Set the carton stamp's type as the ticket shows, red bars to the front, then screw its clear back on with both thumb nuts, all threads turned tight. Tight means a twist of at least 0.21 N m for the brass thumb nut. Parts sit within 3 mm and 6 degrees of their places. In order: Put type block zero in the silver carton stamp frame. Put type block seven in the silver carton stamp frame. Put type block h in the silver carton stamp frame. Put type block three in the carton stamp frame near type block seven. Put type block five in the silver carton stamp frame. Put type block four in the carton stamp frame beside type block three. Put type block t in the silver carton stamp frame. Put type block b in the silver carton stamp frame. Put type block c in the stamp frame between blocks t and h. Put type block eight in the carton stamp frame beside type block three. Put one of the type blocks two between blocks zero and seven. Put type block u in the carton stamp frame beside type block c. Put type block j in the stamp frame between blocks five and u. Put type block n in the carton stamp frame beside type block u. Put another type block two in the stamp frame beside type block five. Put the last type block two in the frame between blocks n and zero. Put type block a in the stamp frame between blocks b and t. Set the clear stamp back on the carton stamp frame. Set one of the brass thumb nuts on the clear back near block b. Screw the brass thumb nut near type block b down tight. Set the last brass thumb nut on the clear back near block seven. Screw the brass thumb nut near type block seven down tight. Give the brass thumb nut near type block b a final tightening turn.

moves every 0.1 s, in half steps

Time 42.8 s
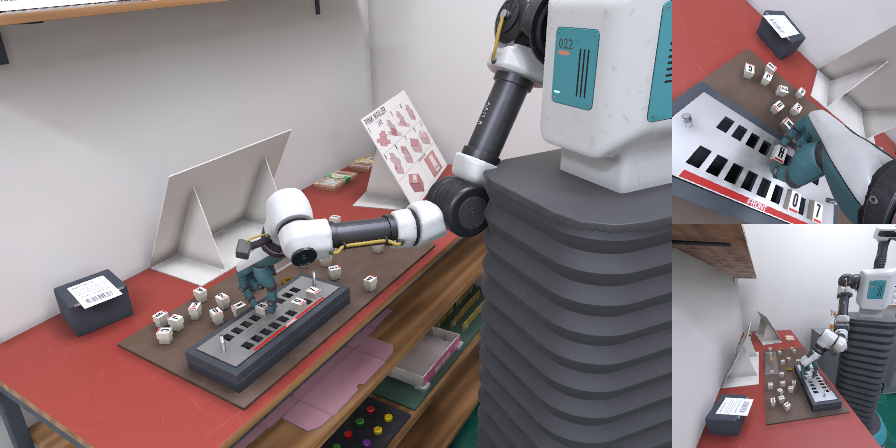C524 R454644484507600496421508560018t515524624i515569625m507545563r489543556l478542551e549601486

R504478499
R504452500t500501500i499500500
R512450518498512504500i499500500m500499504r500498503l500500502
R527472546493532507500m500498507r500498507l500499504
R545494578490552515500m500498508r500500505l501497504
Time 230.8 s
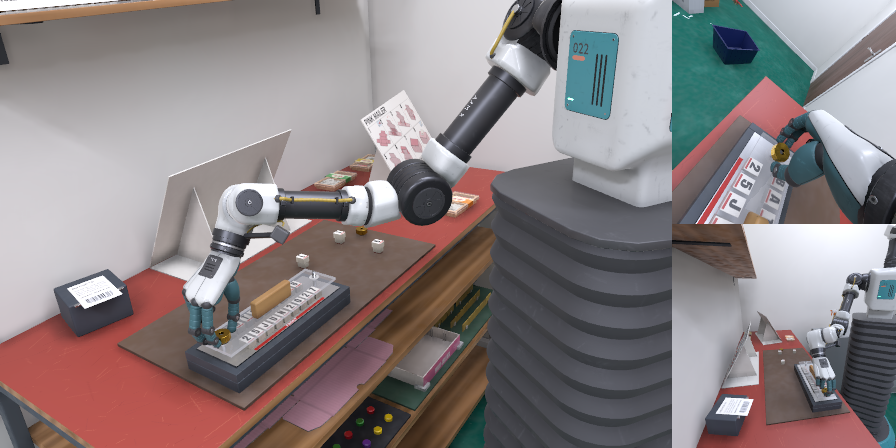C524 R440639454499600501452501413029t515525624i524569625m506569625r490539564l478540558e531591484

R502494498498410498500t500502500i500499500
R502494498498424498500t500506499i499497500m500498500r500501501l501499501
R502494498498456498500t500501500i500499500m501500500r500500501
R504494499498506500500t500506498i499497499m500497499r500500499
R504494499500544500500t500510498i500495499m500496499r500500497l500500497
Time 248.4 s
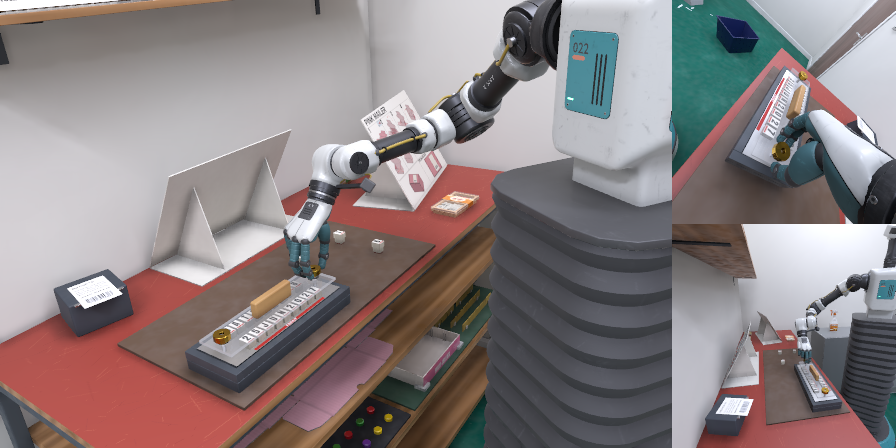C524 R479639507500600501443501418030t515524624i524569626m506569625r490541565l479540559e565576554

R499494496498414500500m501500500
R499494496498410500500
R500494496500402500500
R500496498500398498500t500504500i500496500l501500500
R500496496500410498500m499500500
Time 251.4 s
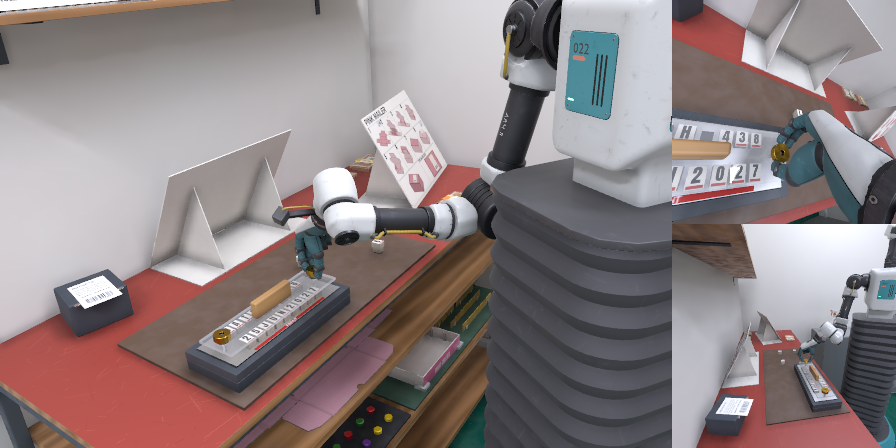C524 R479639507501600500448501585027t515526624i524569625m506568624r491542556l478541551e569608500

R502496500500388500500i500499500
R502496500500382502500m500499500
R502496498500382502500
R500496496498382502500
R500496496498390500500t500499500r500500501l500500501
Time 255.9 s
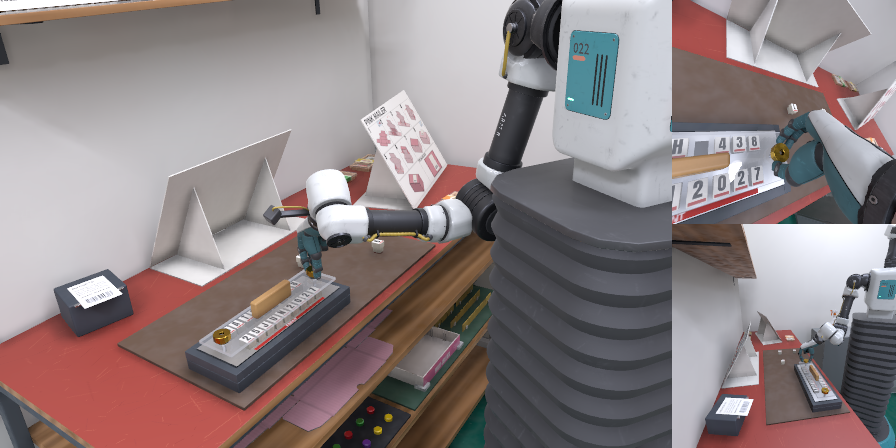C524 R479639506500600499466501594025t514527624i524567625m506567624r490542556l478542551e565608496

R502496500500418500500
R502496500500396500500m500499500
R502496500500384500500m500499500
R502496498500380500500
R500496496498382502500
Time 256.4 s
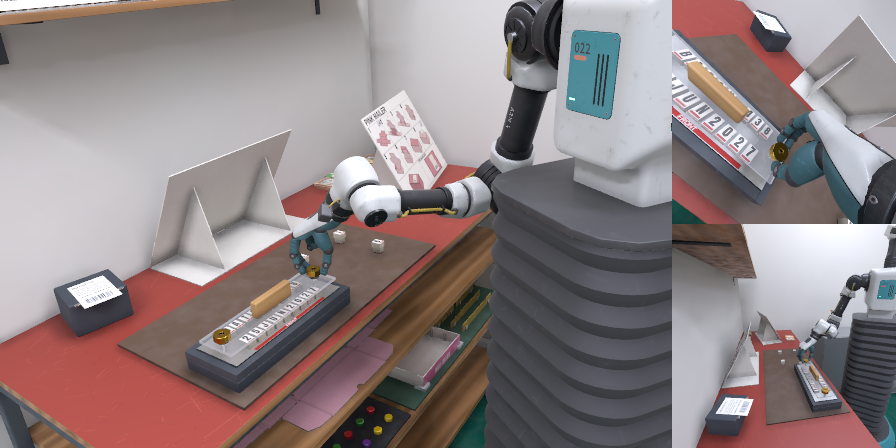C524 R479639507501600501406501533028t515526624i524570625m506568624r490542556l478542551e578603521

R500496496498384502500t500499500m500501500r500498502l500499501
R500496496498392500500t500498500r500499504l501498505
R500496496498404500500i500499500
R500496496496410500500m500501501r500500502
R500496496496414500500r500500502l500499502
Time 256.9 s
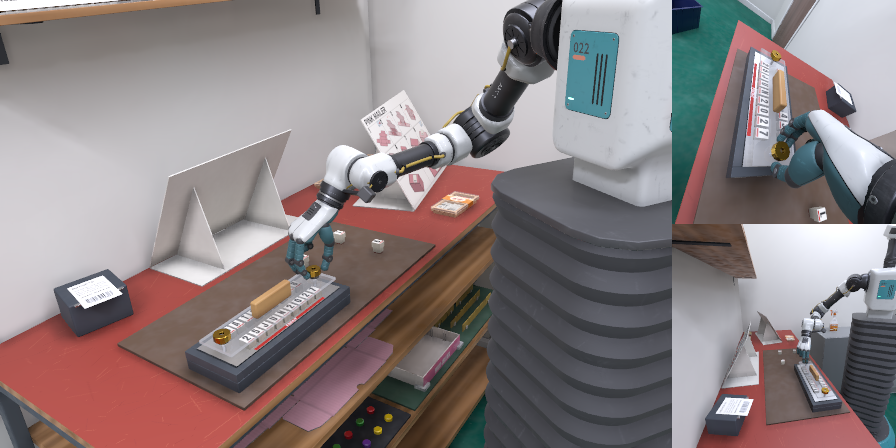C524 R479639507500600501416501446030t515524624i524570626m506569625r490541560l479540556e572581551

R499494496498418500500r500500502l500500502
R500496498498420500500r500500502l500500502
R500494498498416500500r500500502
R500494496498412500500r500500502
R499496496498406500500
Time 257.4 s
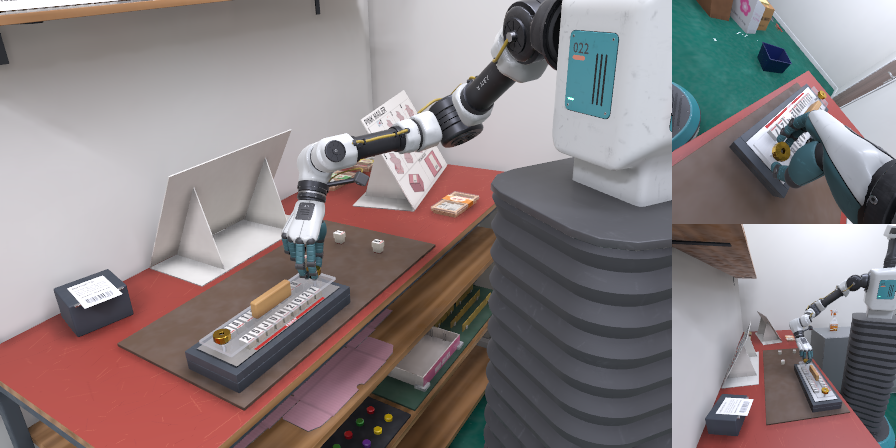C524 R479639507500600501475501403030t515524624i524570625m506570626r490541563l478540558e559578549

R500496496500398498500r500499501
R500496496500398498500t500504501i500495500r500499502l501499502
R500496496500414498500
R500496498500452498500t500504500
R502496498500510500500t500504499m500496499l500500499
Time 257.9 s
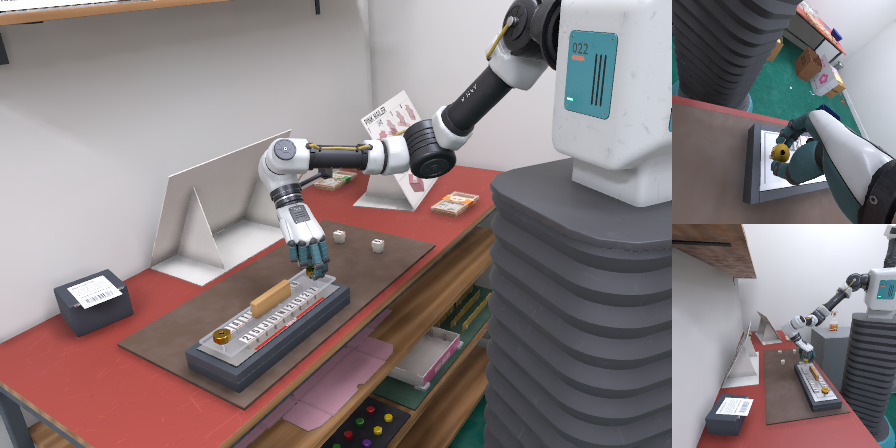C524 R478639507500600500547500412026t515527625i524566626m506570625r490540566l479539560e542587530

R504496500502560500500t501509497i499496498m500494498r500501498l500500498
R504496502502592500500t501514496i499493498m500492498r500500497l501500497
R504496500500602500500
R504496499500600500500t503512497i499492498m499493498r500500497l501501497
R502496498500590502500i498491498r500500497
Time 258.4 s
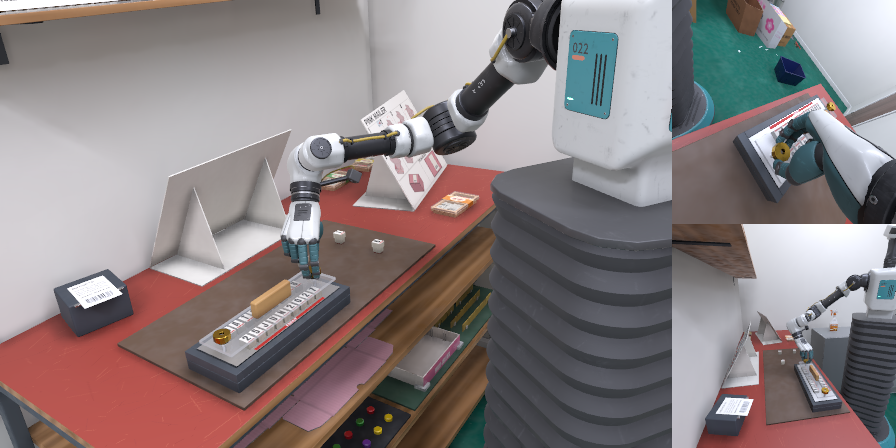C524 R479639507501600501477501403022t513530624i524566625m506567625r490540563l479539557e558579548

R502496498500586502500t504511497l500500498
R502496498500582502500r500500497l500500498
R502496498500580502500
R502496496500582502500m500494498r500501497l500501498
R502496496500586500500
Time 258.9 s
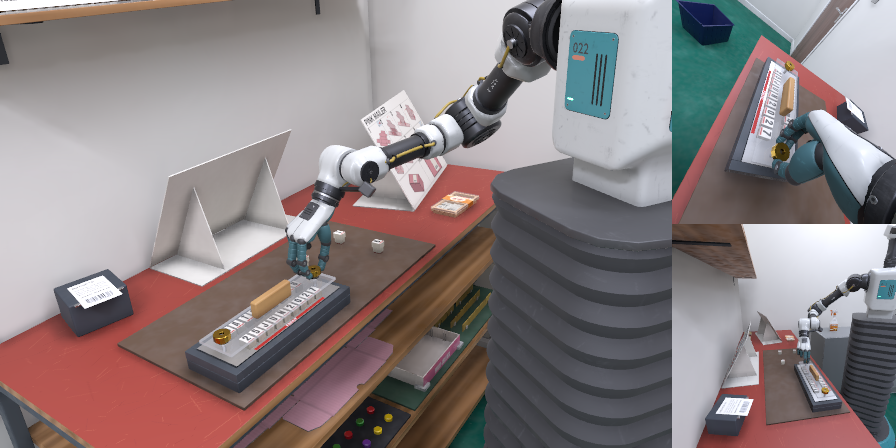C524 R479639507501600500418501443021t515529624i523566626m506566625r490540559l479540553e571580552

R502496496502590500500t502510497m500495498r500501498l500501498
R500496498502600500500i499492498r500501498
R500496498502612502500t502509498l500501499
R500496498502620502500t502510498r500501499l500501499
R500496498502622500500
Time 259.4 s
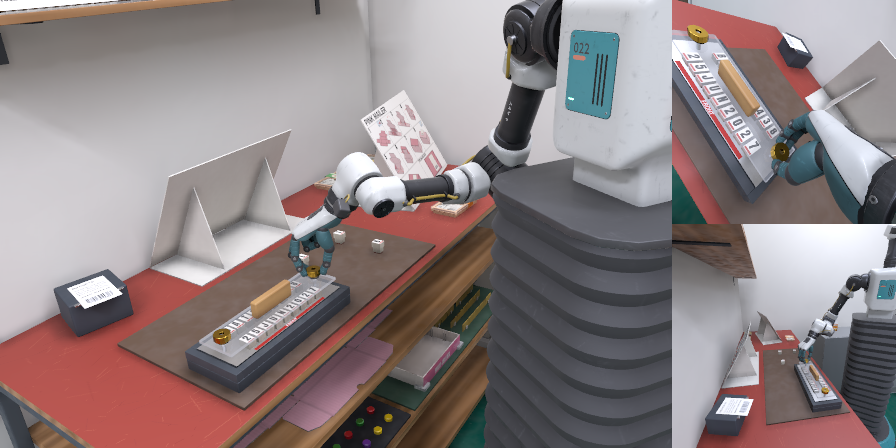C524 R479639507500600499404501529022t516529624i524566626m506565624r490542556l478541551e579602523

R500496498502620498500
R500496498502618498500t500509497i499493498m500497499r500501500
R500496498504600500500t500504499i500497499m500499500
R500496498504574500500t500499500i500501500m500501500r500499500
R502494498502520500500t501498500i500504500m500503500r500499500
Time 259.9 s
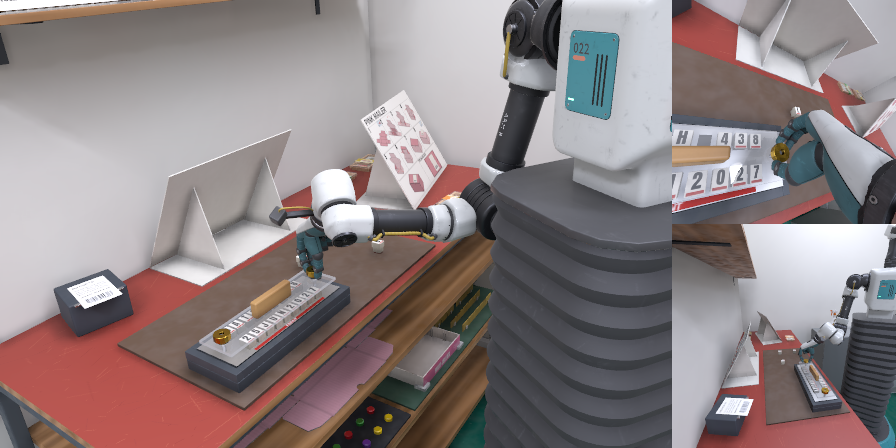C524 R479639506500600500465500594023t515527624i524566625m506565625r490542556l478542551e565608496

R502496500500464500500t501498500i500504500m500504500
R502496500500418500500i500503500
R502496500500394500500m500501500
R502496498500386500500t500499500r500500502l500499501
R502496498500382500500r500498502l500500503
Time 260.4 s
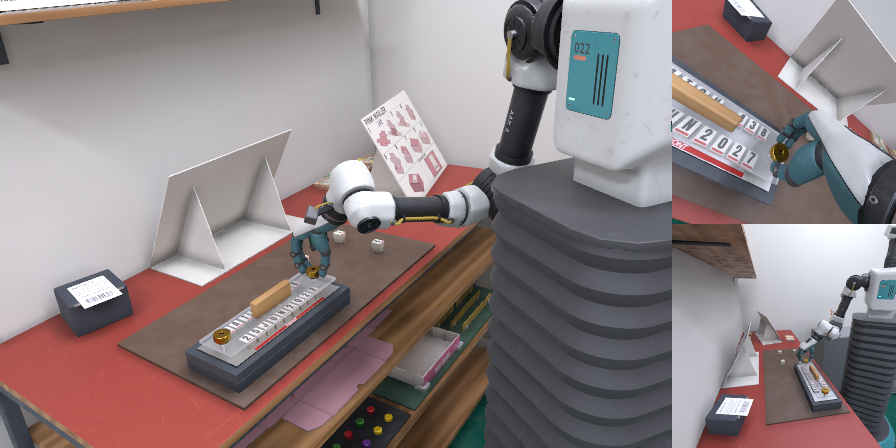C524 R479639507501600500414501552029t516525624i524570625m506569624r490542556l478541551e576606513

R500496498498384502500r500498503l500500503
R500496496498384502500m500500501r500498503l500499502
R500496496498394500500m500501501r500500505l501497503
R500496496498404500500l501498503
R500496496498410500500r500501503l501499503
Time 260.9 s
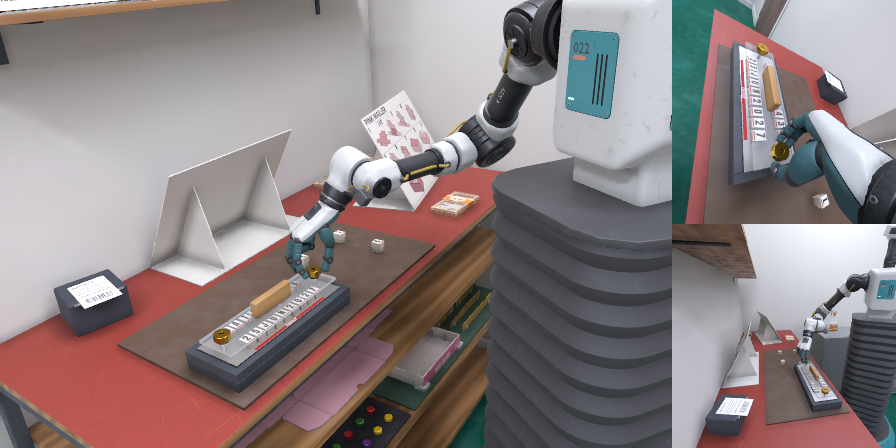C524 R479639507501600501409501459030t516525624i524570625m506569625r491540562l479539556e574585547

R500496498498416500500r500501503
R498496498498420500500i500499500r500500502l500500502
R498496498498420500500m501500500
R500496498498416500500
R500494498498410500500r499500501l500500501
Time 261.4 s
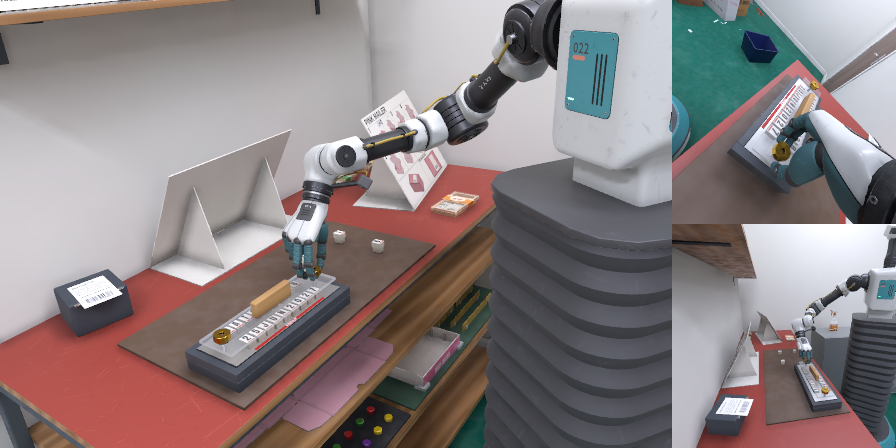C524 R479639507500600502460501408030t516525624i524570626m506570626r491540565l478539558e562577552

R499494496498406500500
R499496496498396498500
R500496496500398498500t499501500i500499500m500498500
R500496496500416498500t500506499i499496499m500497499r500500499
R502496498500440500500t500502500i500497500m500497500r501500500
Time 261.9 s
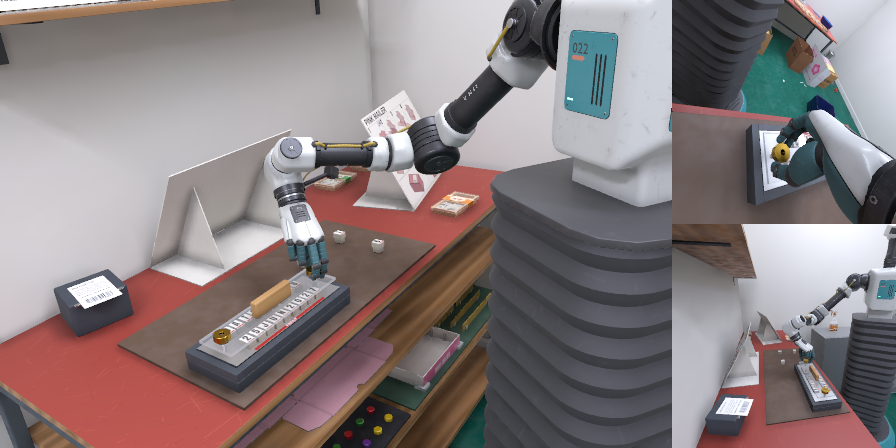C524 R478639507499600500541500409027t515526624i524568625m507569625r490540566l478539559e544586532

R502496498502470500500t500503499m500498499
Rt500507498i500496499m499496499r500500498l501501499
Rt500510498i499495499r500500497l501501497
hold
R502496498500502500500i499495499m500496499r500500497l501500498
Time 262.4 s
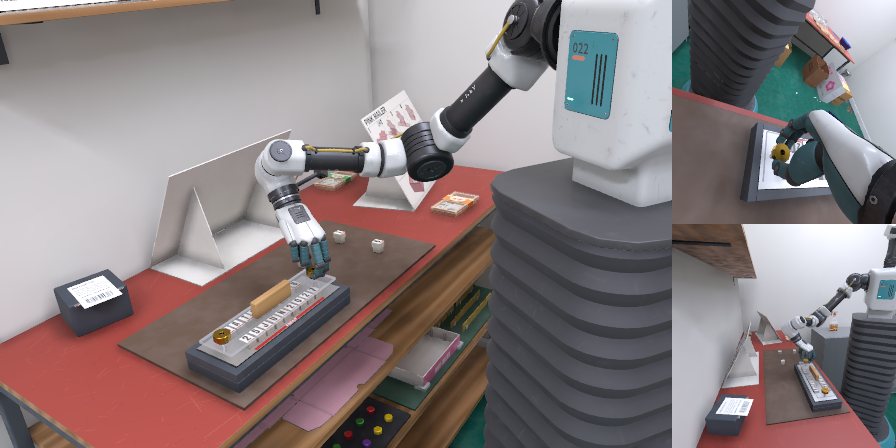C524 R478639507499600500553500415023t515529624i524566625m506567625r490540563l479540557e541587528

R502496498500524500500t501509498i499494499m500495499r500500497l500500498
R502498498500556500500l500500498
R504498500500584500500t501510498r500500497l500500498
R504498500500602500500t502511497i499493498m500495498l500501498
R502498500500602500500t502513497r500501497l500501498
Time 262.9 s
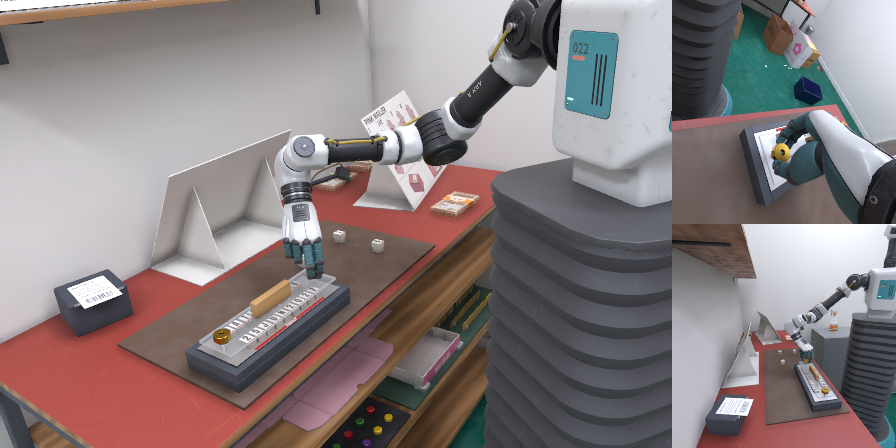C524 R479639507500600501503501400022t514529624i524566626m506566625r491540559l479540554e552582543

R502498500500594500500t503511497l500501498
R502498500500586502500l500501498
R502498498500582502500r499501499
R502498498500580502500
R502498498500580502500
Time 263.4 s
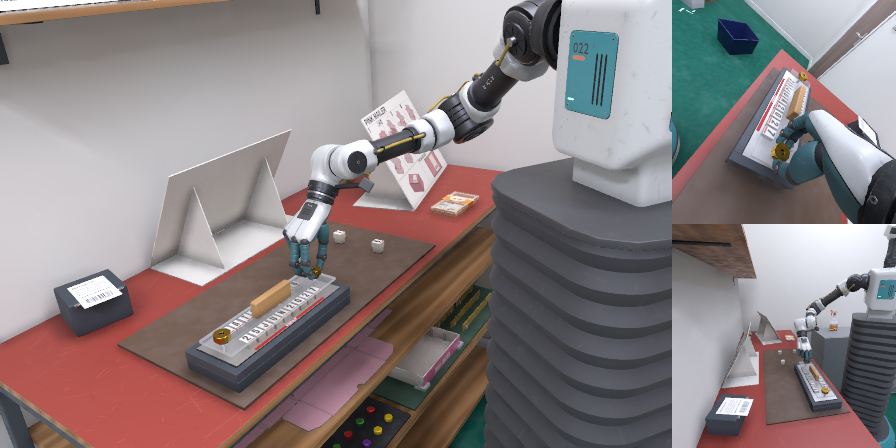C524 R479639507501600500432500427022t514529624i524566626m506566625r490541557l478541551e567577554

R502498498502584500500i499492498r500501499
R502498498502588500500
R500498498502596500500
R500498498502606500500
R500498500502614500500
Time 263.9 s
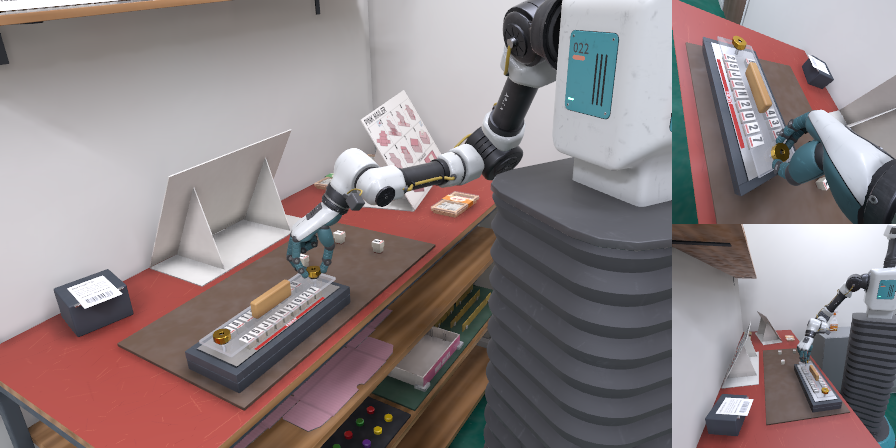C524 R479639507501600499400501499022t515529624i524566626m506566625r490542556l478541551e578595535

R500498500502618500500
R500498498504620499500
R500498498504620499500
R500498498502612498500t501507498i499495498m500498499
R500498498502588498500t500501500i500499500m500499500
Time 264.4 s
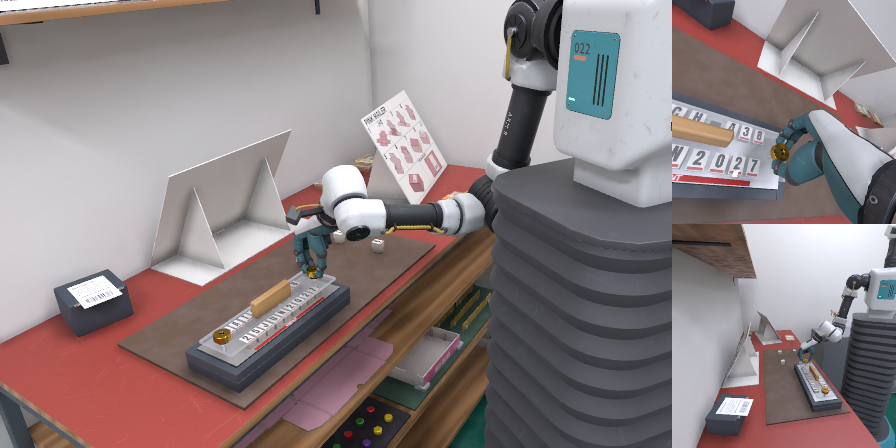C524 R479639506499600499448501585022t515529624i524566625m506565625r490542556l478541551e570608501

R502496498502550498500t500499500i500502500m500502500
R502496498502492498500t501498500i500504500m500504500
R502498500502440498500
R502498500500404500500t501499500m500502500
R504496500500388500500
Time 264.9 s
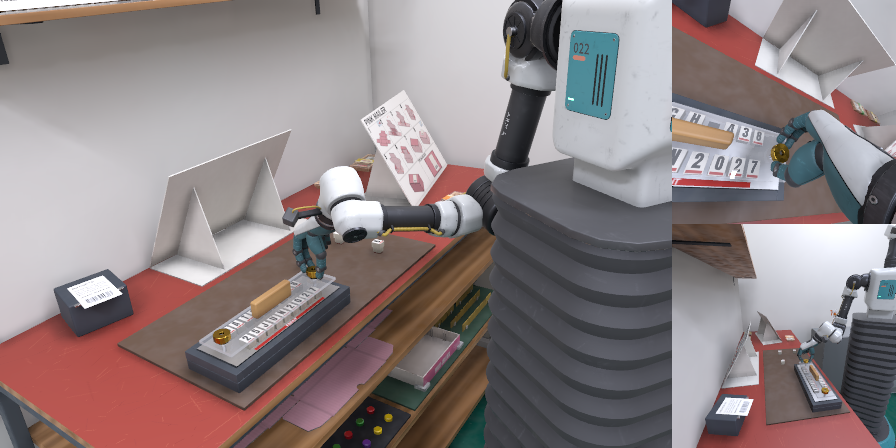C524 R478639507501600500434501575028t516526624i524570625m506569625r490542556l478541551e572608504

R502496500500384500500
R502496498500382502500
R500496496498382502500t500499500r500500503l500500502
R500496496498388500500r500499504l500499503
R500496496498398500500r500499503
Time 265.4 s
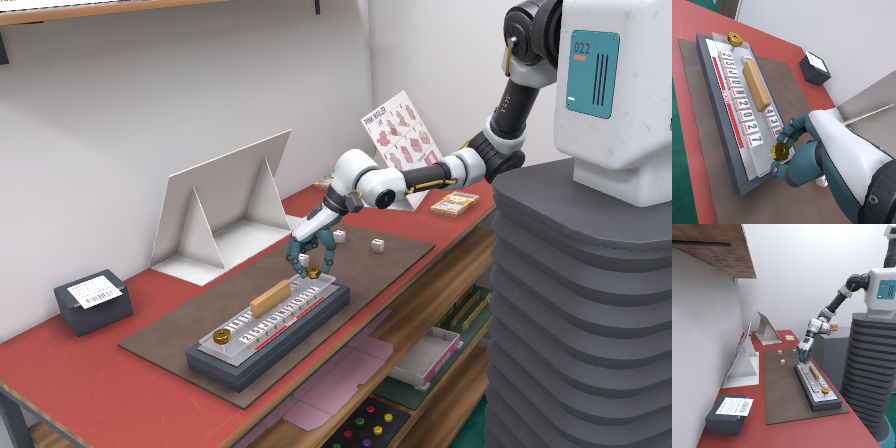C524 R479639507501600501402501483029t516525624i524570625m506569625r490542559l478541553e577592540

R500496498498410500500m500501500r500497504l501497504
R500496498498414500500t499499500r500498504l501498503
R498496498498418500500m501501501l501499503
R498496498498420500500
R498496498498420500500r500501501l500500502
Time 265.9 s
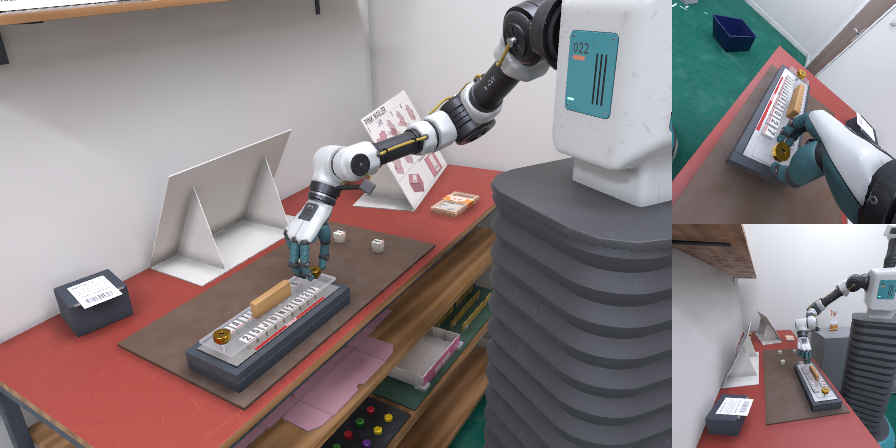C524 R479639507500600501440501420031t515524624i524570625m507570625r490539563l479539557e566576553

R498494498498414500500r500500502
R498496498498410500500r500500502
R500496498500400500500r500500502l500500501
R500496496500392500500t500503500i500497500r500501501
R500494496500406498500t500504500i500496500
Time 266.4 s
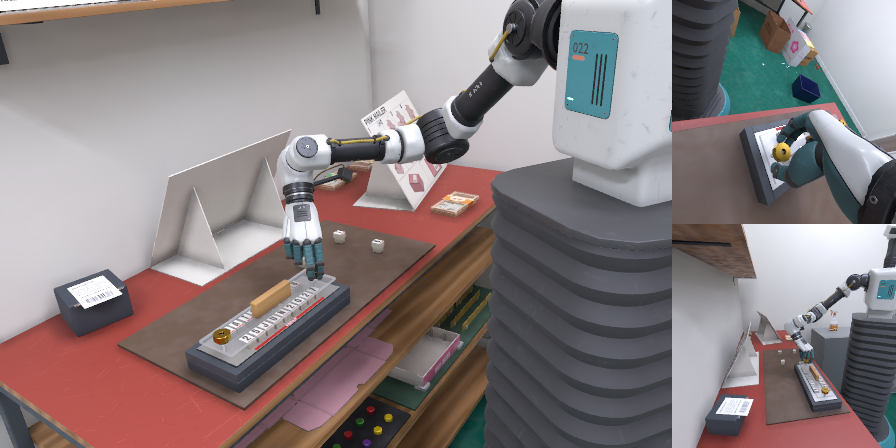C524 R479639507499600500520501402030t515524624i524569625m507570626r490540566l479539559e549584539

R500494496500428498500t500504500i500496500
R502496498502480498500i499499500m499497499
R502498500502536498500t501507498i499497499m499494498r500500498l500501499
R504498502502580498500t501511497i499495499m499492498r500500497l501501497
R504496500500602500500t502512497
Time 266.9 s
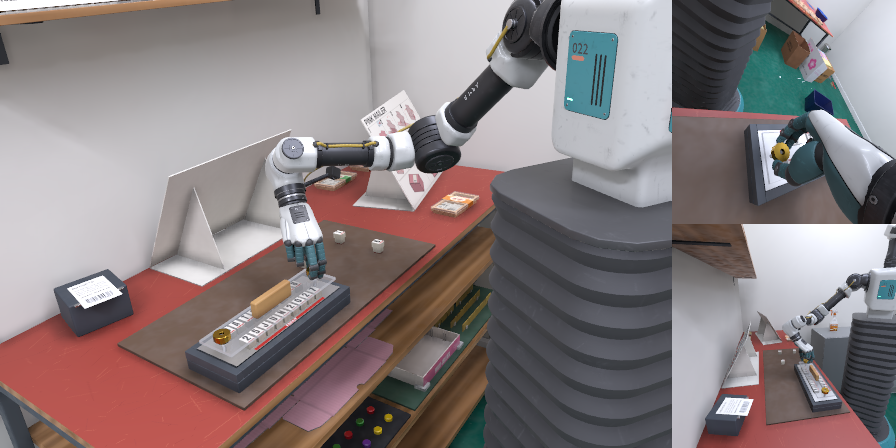C524 R478639507500600501522501402022t514529624i524567625m506566624r490540564l479539558e548585537

R504496499500604502500i499494498r500500497l501501497
R504496499500594502500t503511497i499492498m500493498r500500497
R504496497500588500500l500500498
R502496496498582500500r500500497l500500498
R502496496498580502500l500500498
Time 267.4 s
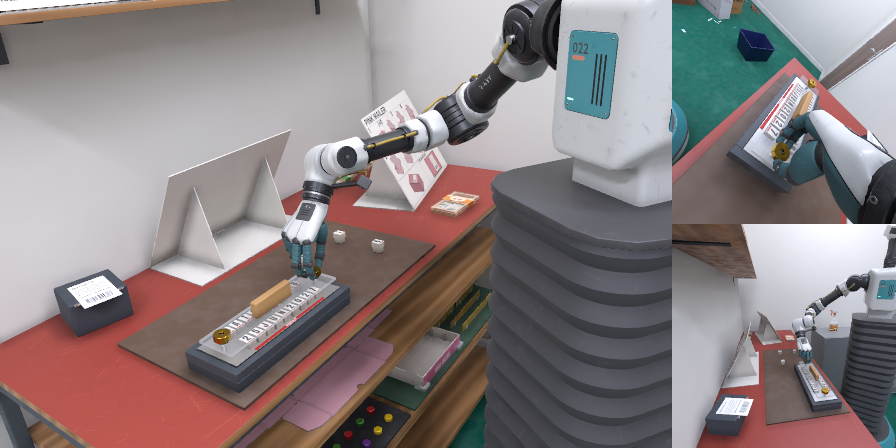C524 R479639507501600501443501418021t514530624i524566625m506566625r490540560l479540554e564576553

R502496496500582502500
R502496496502584502500r500501498l500501498
R502496496502590500500
R502498496500596500500
R500498498500606502500r499501498l500501499
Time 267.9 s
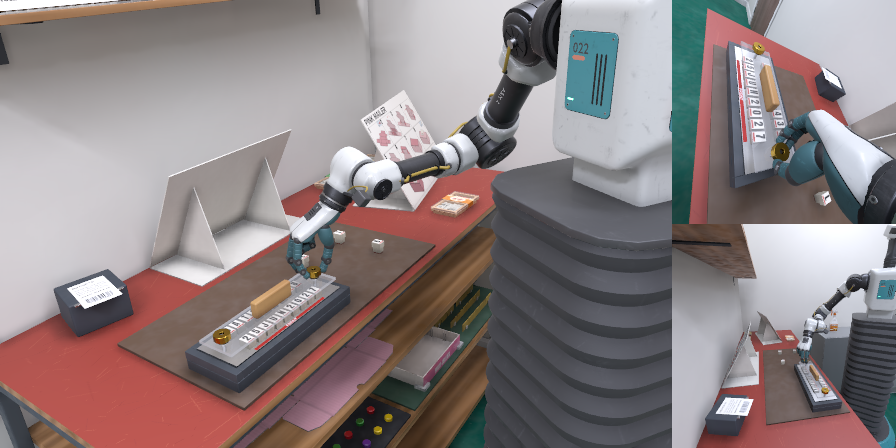C524 R479639507501600500402501479021t514530624i524566625m506565625r491541558l479541552e577590542

R500496498502616502500
R500496498502620500500
R500498498502622498500m500495498r500502499
R498498498502620498500
R498496498502612498500t501507498i499495499m500497499r500501500
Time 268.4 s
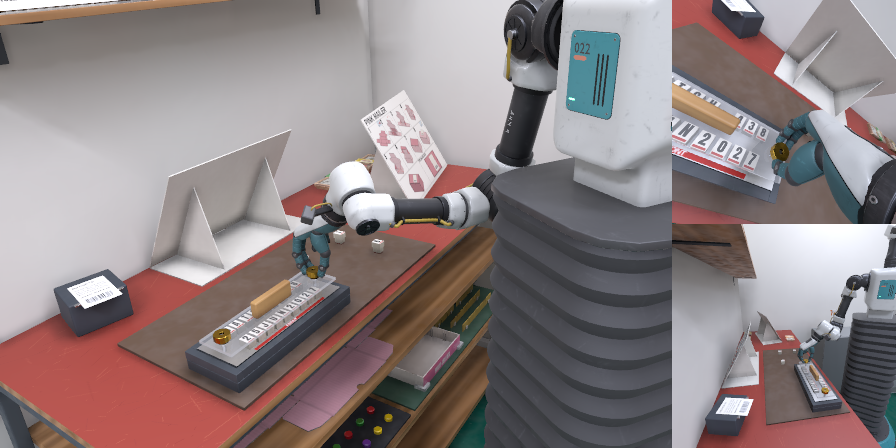C524 R479639507500600499432501573021t515529624i524566625m506564624r490543556l478542551e573607506

R500496498502590500500t500502500i500499500m500500501r500499500
R500496498504548500500t500499500i500503500m500502500
R500496498502492500500t501498500i500504500m500503500
R502496498500440500500
R502496500500406500500i500501500
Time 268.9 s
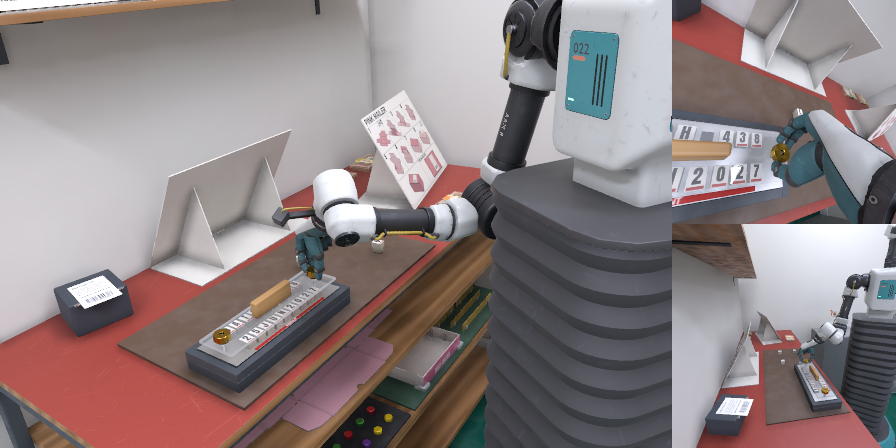C524 R479639506500600499449501586027t515526624i524569625m506567625r490542556l478542551e569608500

R502496500500390500500m500501500r500499501
R502496500500384500500m500501500r500499502l500499501
R502496498500382502500t499500500m500501500
R500496498498384502500m500501500r500500503l500500502
R500496496498386500500t499499500r500499504l500499503
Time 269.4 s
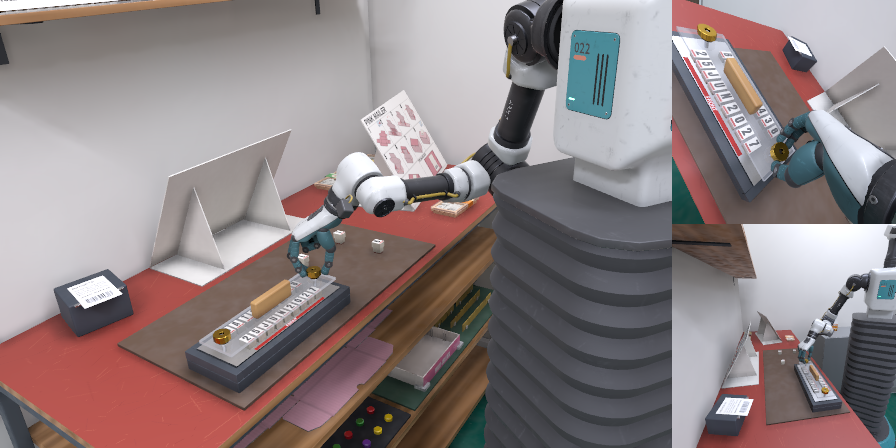C524 R479639507501600501400501502028t515526624i524569625m506568625r490541558l478541552e579597533

R500496496498400500500r500499504
R500496496498408500500r500499504l500500503
R500496498498414500500r500500502l501500502
R498496498498418500500r500500502
R498496500498422500500l500500501
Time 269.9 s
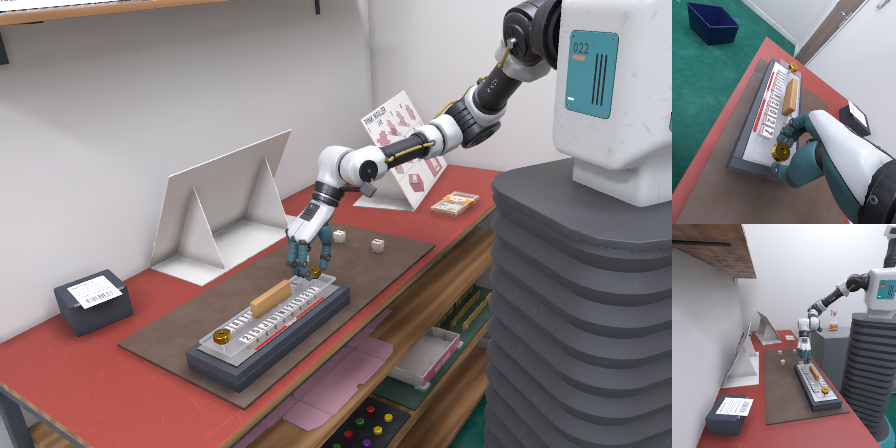C524 R479639507500600501430501428029t515525624i524569625m506569625r490540563l478540556e568578553

R498496500498420500500m501500500l500499501
R500496498498414500500r500500501
R500496496498408500500l500500501
R500496496500400498500l501500501
R500496498500394498500t500502500i500497500m500501500r500500502l501499502
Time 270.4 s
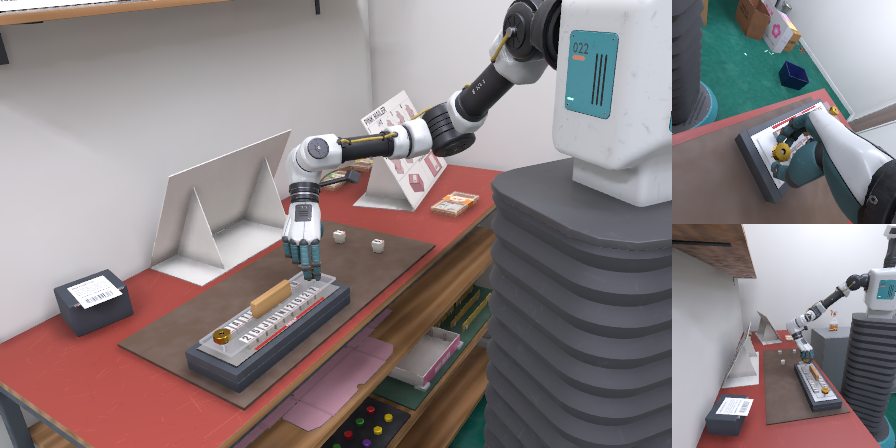C524 R479639507500600501501501400029t515525624i524569625m507570625r490540565l478540558e553582543

R500494496500406498500t500503500i500496500
R500494496500428500500
R500496498500456500500t500501500i499500500m500498500
Rt501506499i499498499m500495499r500501498l500501499
R502498500502496498500t501511497i499495498m499493498r500500497l500500497
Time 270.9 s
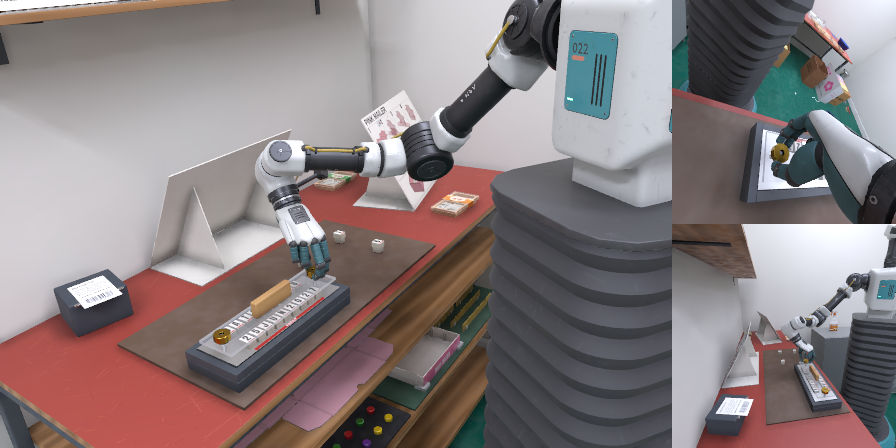C524 R478639507500600499553499415026t515527624i524567625m507569625r490540566l479539559e541587528

Rt501508498m499496499
R502496498m500497499r500500497l501500497
R502496498502512500500t500508498i499495499r500500497
R502496500502540500500r500500497l501501498
R504496500502570500500i499494499r500500497l500500498
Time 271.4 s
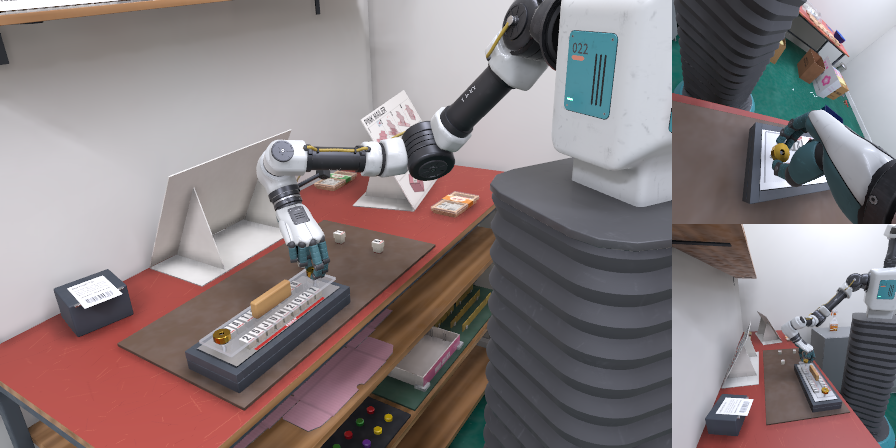C524 R478639507500600501543500410023t514529623i524566625m506566624r491540561l479540555e543587531

R504496500500594502500t502509498m500497499r500500497l500500498
R504496500500604502500t503511498i499493499m500496499l500500498
R502496500500600502500r499501498l500501498
R502498498500590502500i499492498m499495499
R502498498500584502500r500501498l500501499
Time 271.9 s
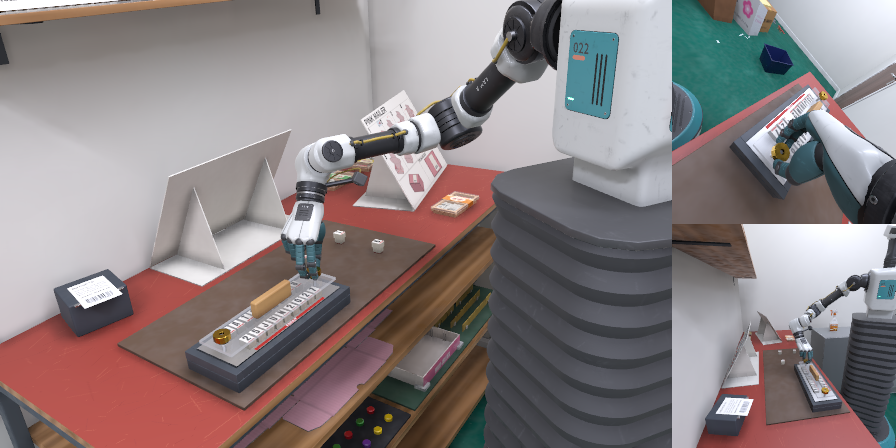C524 R479639507501600501462501408022t514530624i524567626m506567625r490540558l479540552e561578551

R502498498500580502500
R502498498500578500500
R502498498500582500500r499502499l500501499
R500498498500586502500
R500498498502590502500
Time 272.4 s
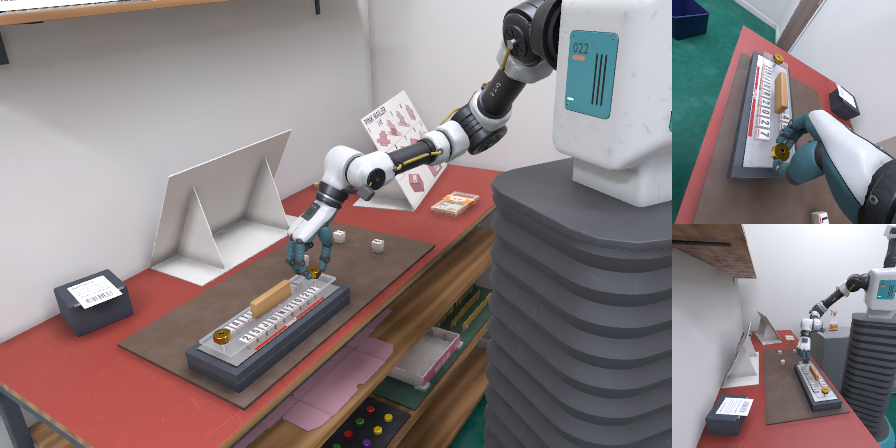C524 R479639507501600499410501456021t514530624i524566625m506566625r490542556l478542551e574583549

R500498498502600500500
R500498498502612500500
R500498498502618500500
R500498498504620499500
R500498498502620498500
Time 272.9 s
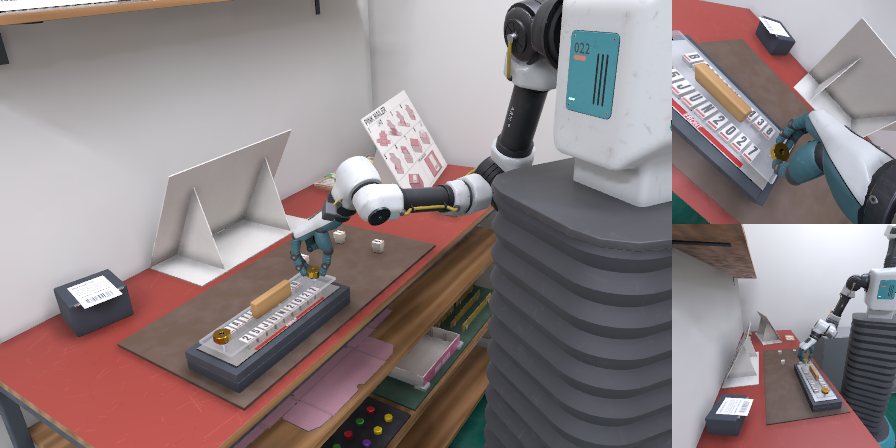C524 R479639507500600498413501549021t515529624i524566625m506565625r490543556l478542550e577605515

R500498498502618498500t502508498i499493498m500498499
R500498500502600498500t501504499i499497499m500499499
R500496498504572499500t500499500i500501500m500501500
R502496498502520498500t500498500i500504500m500503500
R502498500502464500500t501498500m500504500
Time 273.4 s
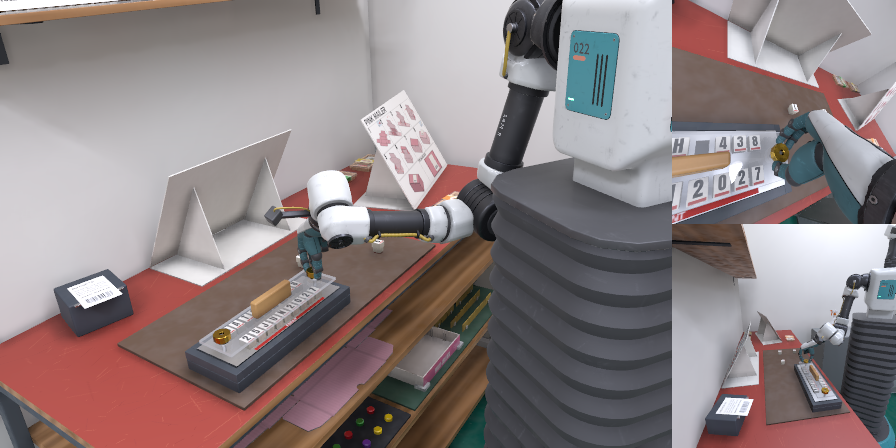C524 R479639506500600499466501594025t514527624i524567625m506566624r490543556l478542550e565608496

R502498500500418500500
R502496500500396500500m500500501
R502496500500384500500m500499500
R502496498500382500500m500499500
R502496496500384500500
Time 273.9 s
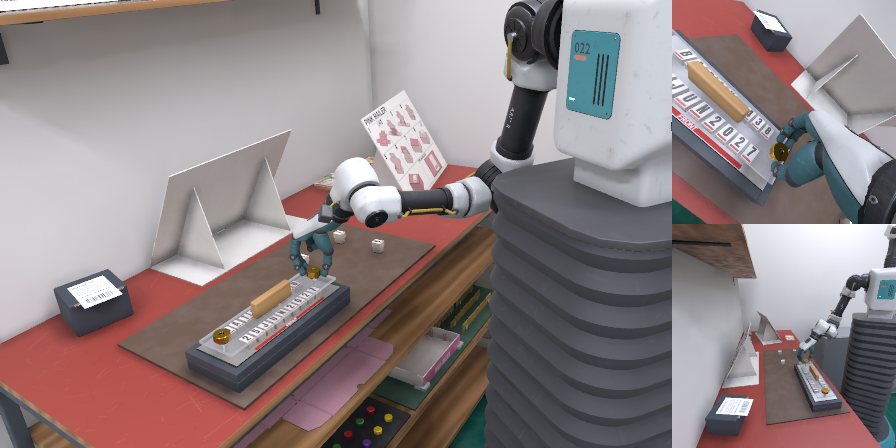C524 R479639507501600500406501534028t515525624i524570625m506568624r490543556l478542550e578603521

R500496496498384502500t500499500m500501500r500498503l500499501
R500496496498394502500m501501501r500498506l501498505
R500496498498404500500
R500496498498410500500l500499503
R498496498498414500500r500499503l500500502
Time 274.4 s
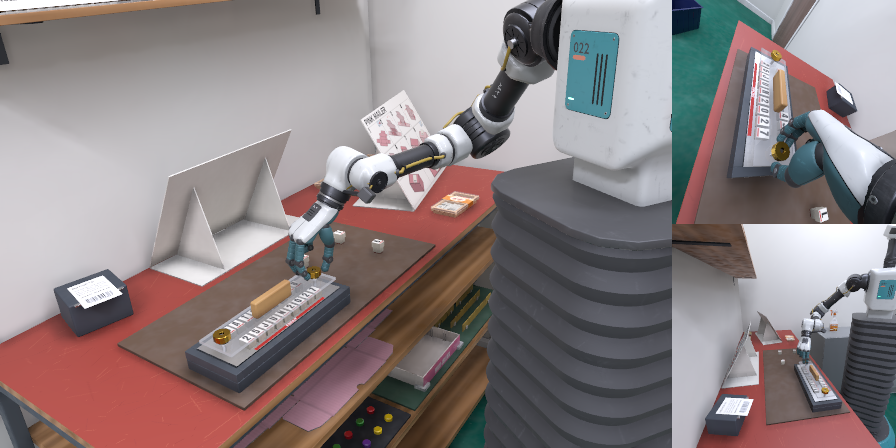C524 R479639507501600501416501446030t515524624i524570625m506569625r490541562l479540555e572582550

R498496498498420500500i499499500r500500502
R500496498498422500500r500500502l501500502
R500496498498416500500r500500502
R498496498498412500500l500500502
R499496496498404498500
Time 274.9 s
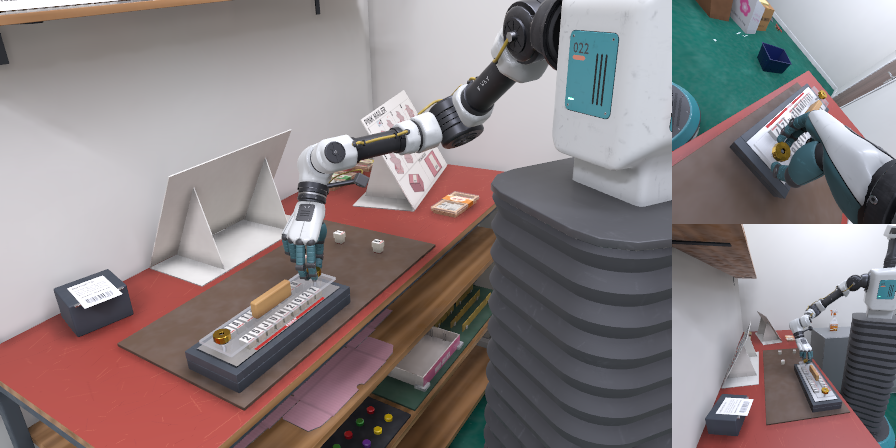C524 R479639507500600501475501403030t515525624i523570625m506569626r490540565l479540558e559579549

R500496496500398498500
R500494496500400500500t500504500i500495500r500500501l501499501
R500494496500414500500
R502496498502452498500t500501500i501500500m500498500
R502498500502508498500t500506499i500499499m500495499r500501499l500500499
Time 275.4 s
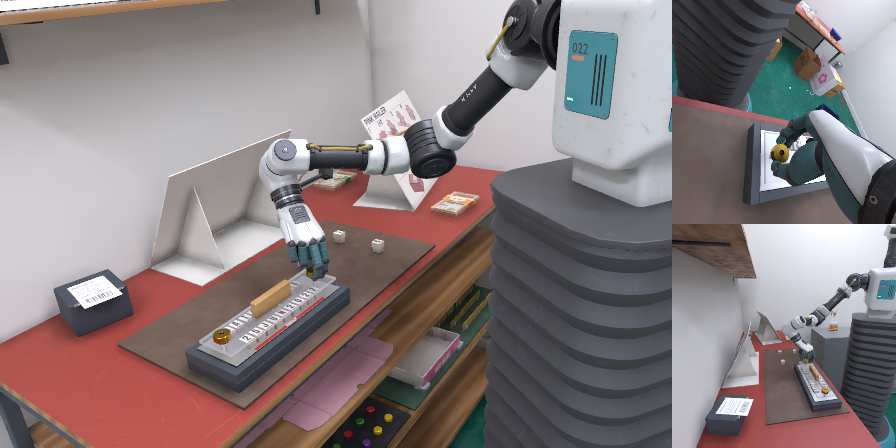C524 R478639507500600500547500412026t515526624i524567626m507569625r490540566l479539559e543587530

R502498502502560500500t501511497i499496499m500493498r500500497l500500497
R504498502502592500500t501514496i499494498m499493497l501500497
R506496501500606500500i499493499m499493498r500500497l501501497
R504496499500600500500i499493498r500500497l501501497
R504496499500590502500t503511497
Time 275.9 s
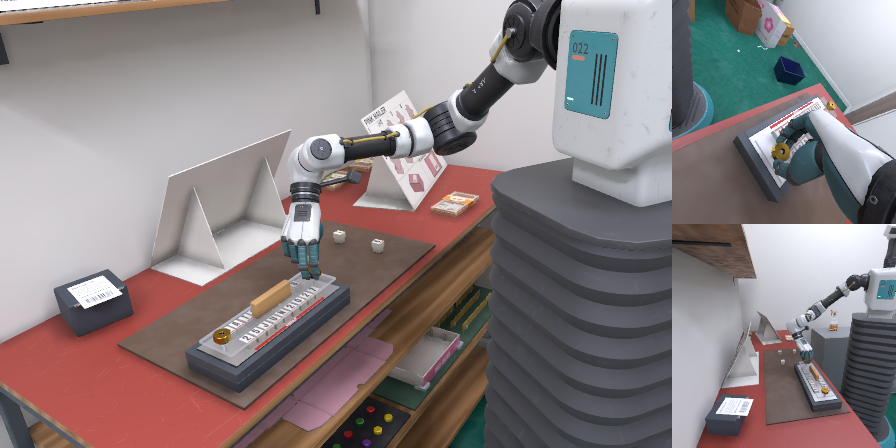C524 R478639507501600501477501403021t513530623i524567625m506566625r490540562l479540555e558579548

R502496496500584502500r500500497l500500498
R502496496500584502500r500501497l500500498
R502496498500580502500
R502496496500582502500
R502496496500586500500r500501498l500501499
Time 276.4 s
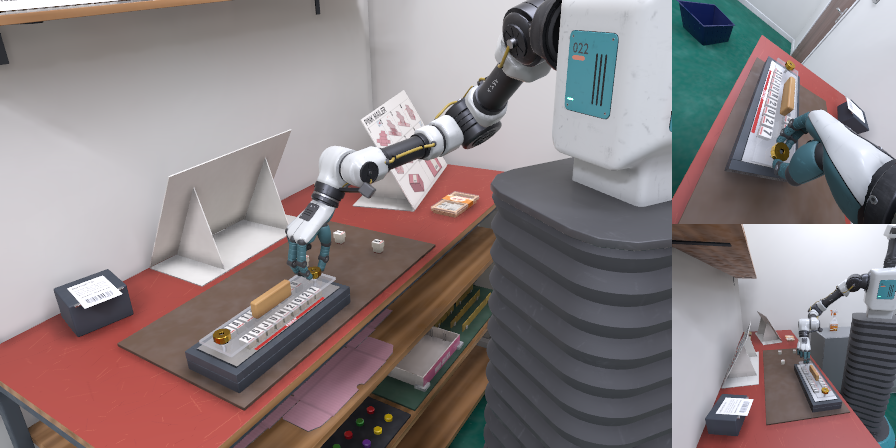C524 R479639507501600500418501442021t515530624i523567625m506565625r490541558l479540552e571580551

R502496496500592500500
R500496496502600502500
R500496496502612502500
R500496498502618500500r500501499l500501499
R500496498502620500500
